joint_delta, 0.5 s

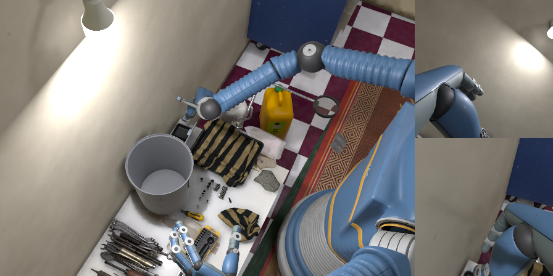R joints 75 9 72 55 52 75 -23, 868 -151 114, 39 18 -90, 9 -98 -16, 17, tips 27 45 198, 28 105 200, 11 70 120, -18 65 106. L joints 138 47 -32 133 -76 89 58, 505 392 490, 53 -83 -17, -84 -48 -27, 154, tips 26 17 196, 37 -167 199, 7 -168 200, -22 -169 194. Torso joints 18. Camera 341 766 1829, 20 -43 -88, -89 -45 2

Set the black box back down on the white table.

R559639527752505544590500t500499500i500501500m500500500r500500500 L498501501500501499499500 T501
